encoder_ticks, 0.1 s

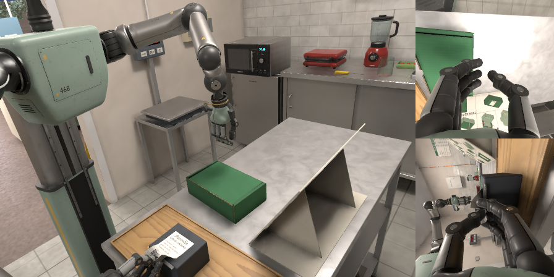R joints 35 58 -81 68 11 62 -128, 526 -263 949, 32 94 -11, -3 -10 -99, 0, tips 0 -6 144, 23 -5 144, 0 7 148, -23 -3 144. L joints 106 33 -122 101 -72 2 43, 541 246 1048, 6 17 -98, 38 91 18, 10, tips 0 15 145, 23 -13 147, 0 -13 147, -23 -13 147. Torso joints 884. Base. Camera 917 -616 1516, -43 79 -44, 90 42 -11
2445,2704,1122,2822,2174,2758,597,0,0,-6,144,23,-5,144,0,7,148,-23,-3,144,3257,2428,656,3198,1226,2068,2533,10,0,15,145,23,-13,147,0,-13,147,-23,-13,147,884,0,0,2048

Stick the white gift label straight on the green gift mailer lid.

2441,2717,1126,2824,2176,2768,601,0,0,2,139,23,-5,144,0,-6,142,-23,-2,144,3257,2428,656,3198,1226,2068,2533,10,0,14,145,23,-13,147,0,-13,147,-23,-13,147,884,0,0,2048
